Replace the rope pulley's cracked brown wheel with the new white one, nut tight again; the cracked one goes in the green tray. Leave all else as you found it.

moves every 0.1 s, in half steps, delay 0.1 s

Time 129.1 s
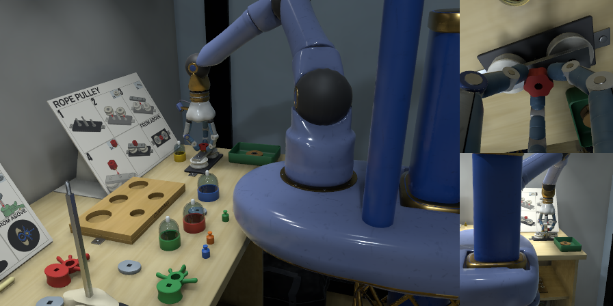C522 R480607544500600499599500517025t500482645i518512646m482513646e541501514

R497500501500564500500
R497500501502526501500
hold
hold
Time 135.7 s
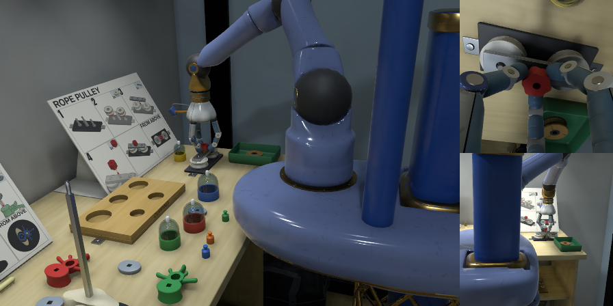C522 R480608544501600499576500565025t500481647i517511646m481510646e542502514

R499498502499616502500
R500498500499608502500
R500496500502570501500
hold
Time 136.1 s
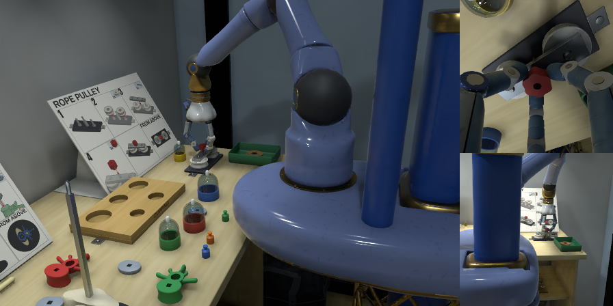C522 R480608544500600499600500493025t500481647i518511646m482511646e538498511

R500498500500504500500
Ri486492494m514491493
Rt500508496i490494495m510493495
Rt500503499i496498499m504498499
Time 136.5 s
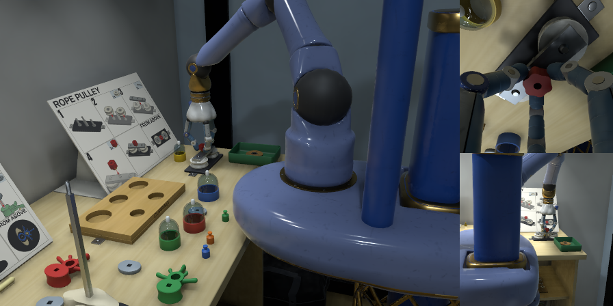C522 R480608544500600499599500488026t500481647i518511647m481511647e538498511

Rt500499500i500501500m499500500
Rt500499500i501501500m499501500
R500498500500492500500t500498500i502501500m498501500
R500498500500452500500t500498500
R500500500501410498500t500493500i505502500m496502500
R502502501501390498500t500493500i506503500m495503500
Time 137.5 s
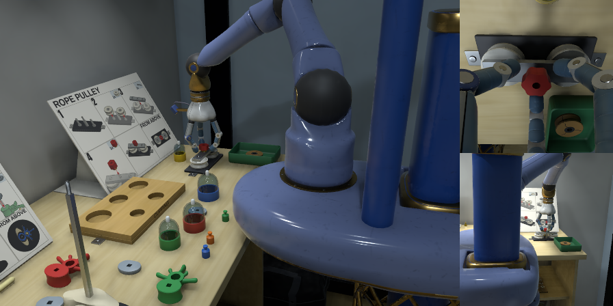C522 R480607544500600500559500581042t500472647i525515647m475515647e545505516

R500500500501386498500
R500500500501386498500
R500502500498386499500
R502500501498386499500
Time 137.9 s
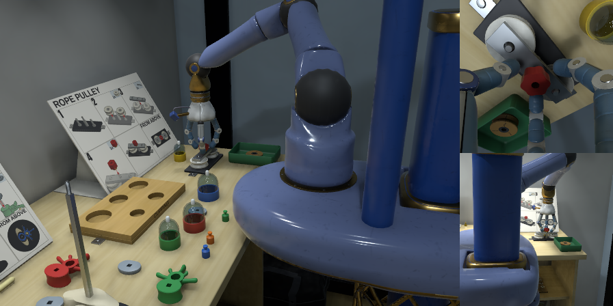C522 R480607544500600501480499598042t500472647i525515647m475515647e549510519

R500500500500384500500
R501500498501386498500
R501500498501384498500
R500500500501386498500
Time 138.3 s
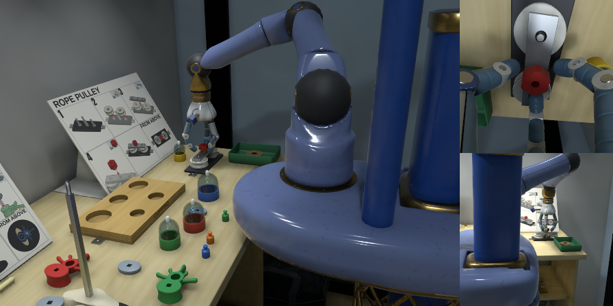C522 R480607544500600500414500551042t500472647i525515647m475515647e553515521

R500500500500386500500
R500500500500384500500e507514504
R500502500501384498500e499504502
R498500499501384498500
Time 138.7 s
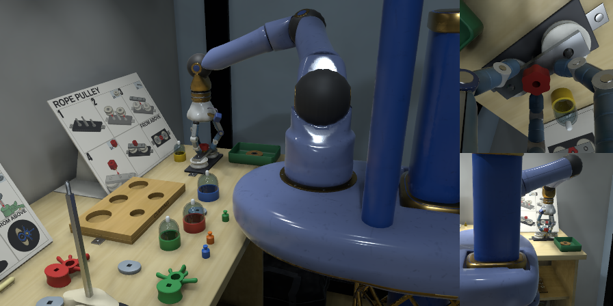C522 R480607544499600500404499471042t500472647i525515647m475515647e554518522

R500500500501384498500e498498499
R500500500500384500500
R500498500500384500500e502502501
R500498500500386500500e496494499
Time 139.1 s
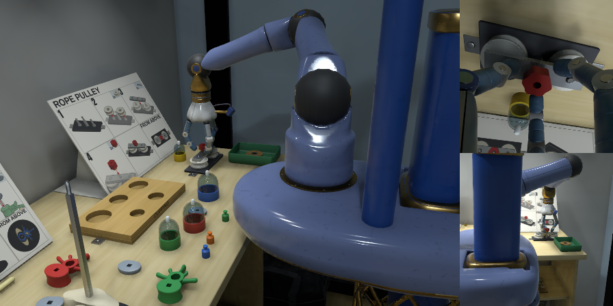C522 R480607544499600500468499405042t500472647i525515647m475515647e555519522

R500500500501386498500
R500500500501384498500e498498499
R500500500500384500500e498496499
R500498500500386500500
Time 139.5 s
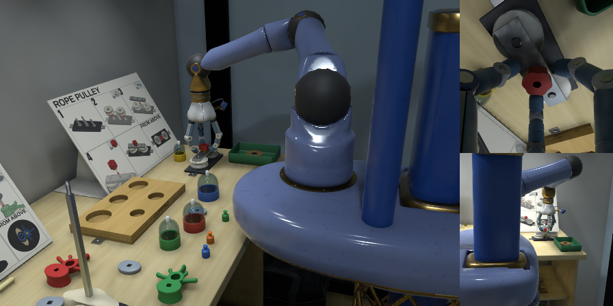C522 R480608544500600499540500408042t500471647i525515647m475515647e554519522

R500500500500394500500t500504500i497498500m503498500
R502500501500430500500t500507500i492495500m508495500
Ri490494500m510494500
Rt500507499i495497499m505497499
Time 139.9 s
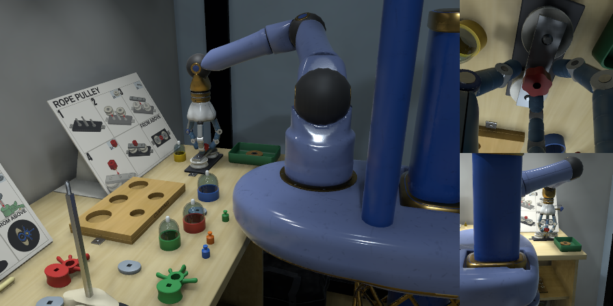C522 R480607544500600499585500448032t500476647i521512647m479512647e555521523

R498500499500510500500t500502499
R498500499500548500500t500506497i493496496m507497496
R500500500500588500500t500509496i488493494m512493494
R500498500500610500500t500511495i484492492m514491492
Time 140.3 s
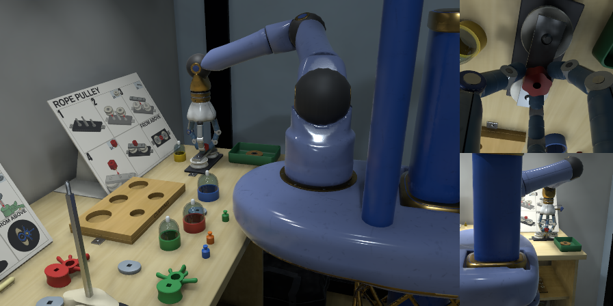C522 R480608544500600499572500430026t500480646i519510647m482511646e554519522

R500498500500616500500t500510496m513491493
R500498500500616500500i484494493
R500498500500616500500
R500498500501616503500
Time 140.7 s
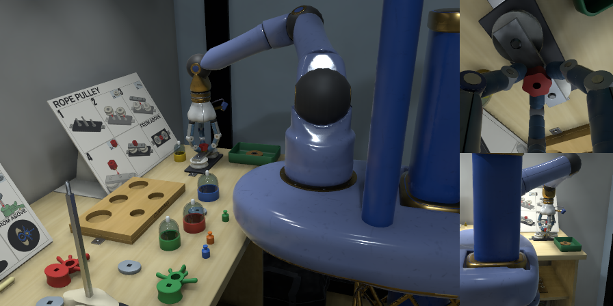C522 R480608544500600499497499400025t500480646i518510646m483511646e552514521

R498498499501616503500
R498498499500616500500
R498496499500616500500
R498498499499616502500e478468484
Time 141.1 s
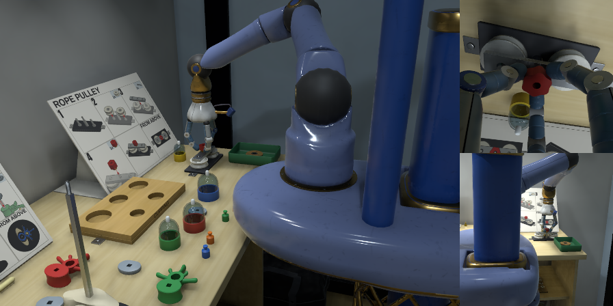C522 R480608544500600500424500435025t500480646i518510646m483510646e549509519

R500498500499616502500
R497496501499616502500
R497496501500614500500i484495493m512492494
R497498501500616500500e486486491
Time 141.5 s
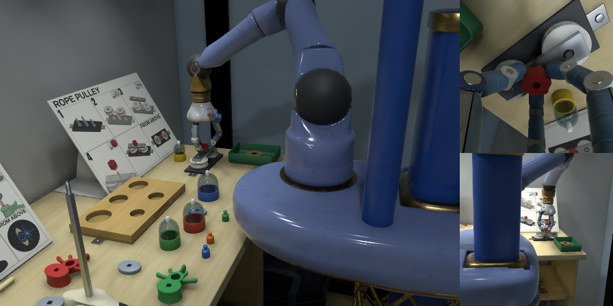C522 R480608544500600500401500513025t500479646i518509646m483510646e544503515

R497498501499614502500e494492494
R499498502501616503500e499496497
R499498502502616501500e502502501
R499498502500616500500e500500500
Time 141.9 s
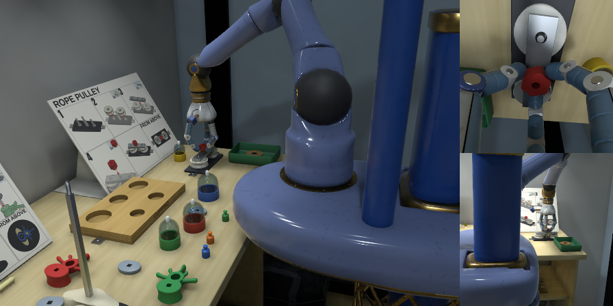C522 R480608544501600501452500588025t500479646i517510646m482509646e543502515

R499498502499616502500e500500500
R500498500501616503500e502500501
R500498500502616501500e502500501
R500498500500614500500t500511495i486495493m514493493e500500500
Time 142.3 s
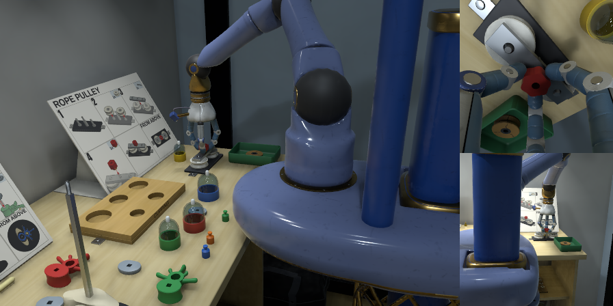C522 R480608544500600500523500597025t500479646i517510646m481509646e543502515

R500498500499616502500e502502501
R500498500499614502500e499498497
R500498500500614500500
R498498499500616500500
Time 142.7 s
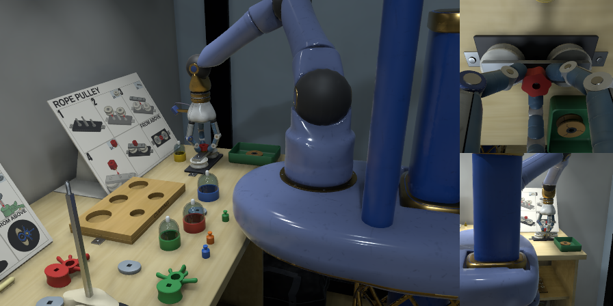C522 R480608544500600499588500548025t500480646i517511646m481510646e542502514

R500496500502608501500
R500496500502568501500
R500496500500526500500
hold
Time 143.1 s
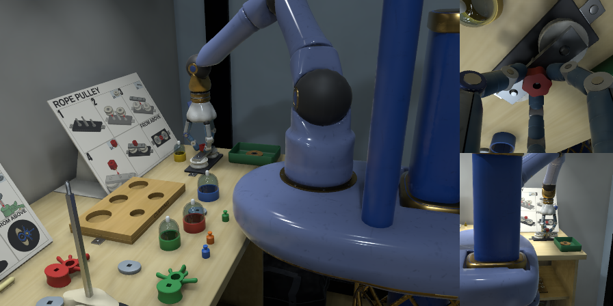C522 R480608544500600500599499488025t500480646i517511646m482511646e538499512

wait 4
R500494500t500509496i485493493m515493493
hold
hold
Rt500507497i489495495m511494495
Rt500502499i496498498m504498498
Rt500499500i501500500m499500500
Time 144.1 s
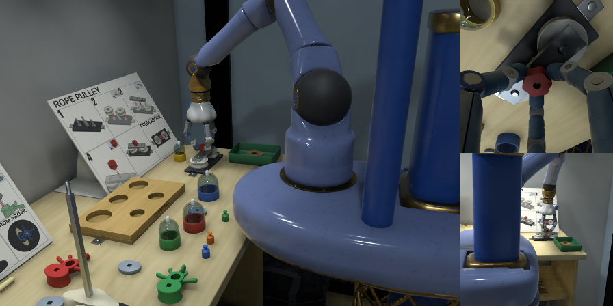C522 R480608544500600499599499488026t500480646i518512647m481511647e538499512

R500496500500492500500t500499500i501501500m499501500
R500496500500452500500t500498500i501501500m499501500
R501500498500410500500t500497500i502501500m499501500
R501500498500388500500t500495500i505502500m496502500
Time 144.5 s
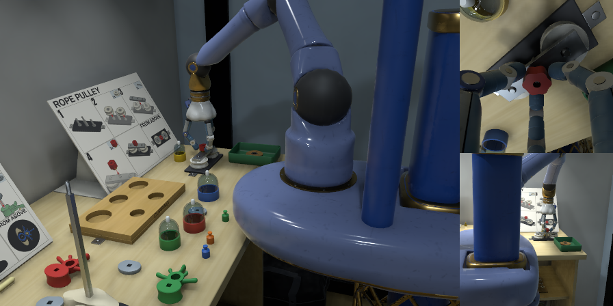C522 R480607544500600500598500520030t500478646i519513647m479512647e541500513

R500500500501384498500t500495500
R500500500501386498500
R500500500500386500500i502500500
R502500501500386500500
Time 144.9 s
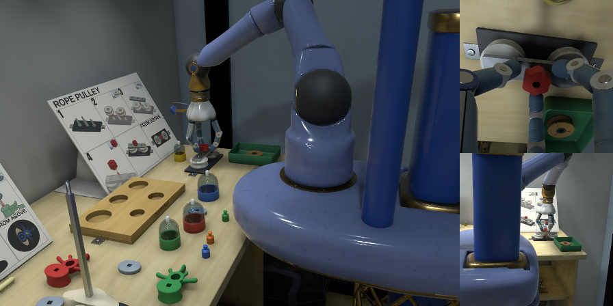C522 R480607544500600500551500586039t500473646i524514647m476514647e546505516

R500502500501384498500
R500502500501384498500
R500500500498386499500
R503500499498384499500
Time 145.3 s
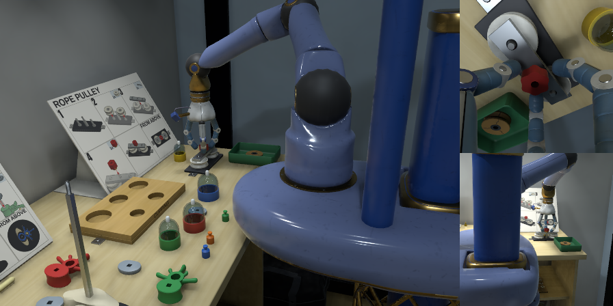C522 R480607544500600500470500595040t500473646i524514647m475514647e550511519

R501500498501386498500
R500500500501384498500
R500500500501384498500
R500500500500384500500
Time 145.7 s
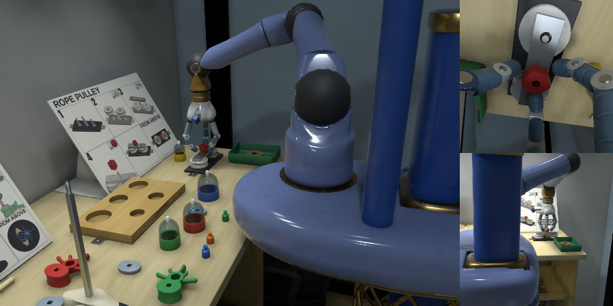C522 R480607544500600501409500541040t500473646i524514647m475514647e553516521

R500500500500386500500
R500500500501386498500e503508503
R500500500501384498500
R498500499501384498500e499504502
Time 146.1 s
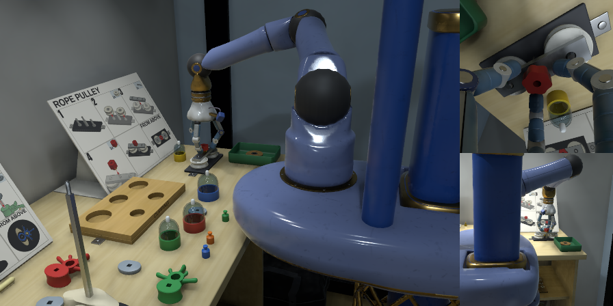C522 R480607544500600500408500461040t500473646i524514647m475514647e555519522

R500500500500384500500e496494499
R501500498500384500500
R500498500501386498500e498500499
R500500500501386498500e496498499
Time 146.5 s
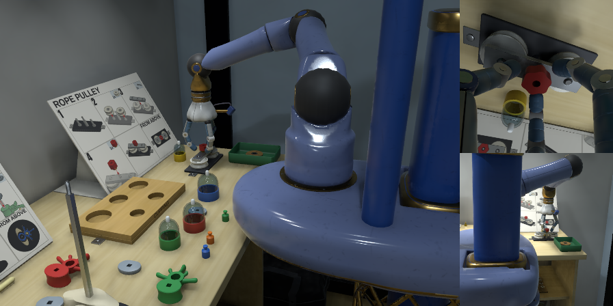C522 R480607544499600500467500406040t500473646i524514647m475514647e555519522

R498500499501384498500
R500498500500384500500e498496499
R502498501500384500500
R500500500500384500500
